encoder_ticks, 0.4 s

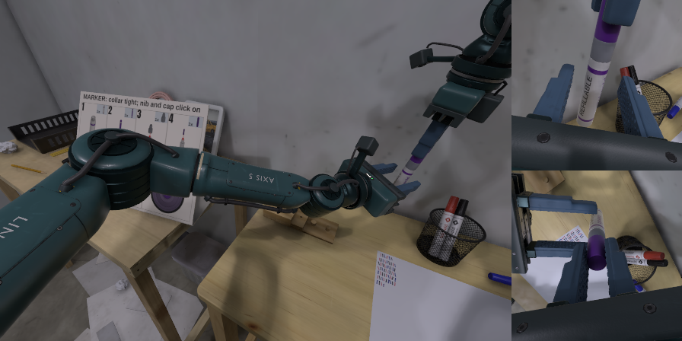R joints 126 59 -104 94 -73 97 -5, 472 -319 251, 15 5 -99, 64 -76 6, 18. L joints 95 -7 -107 81 -22 -22 -67, 474 -303 184, 38 -92 -9, -91 -37 -17, 45. Torso joints 242. Base. Camera 118 -2 439, 83 -1 -55, -2 -100 0
3482,2715,867,3117,1221,3151,1991,18,3127,1972,828,2974,1798,1800,1291,45,242,0,0,2048

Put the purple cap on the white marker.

3506,2748,875,3101,1211,3198,1963,12,3157,2067,815,3123,1808,1749,1279,45,242,0,0,2048
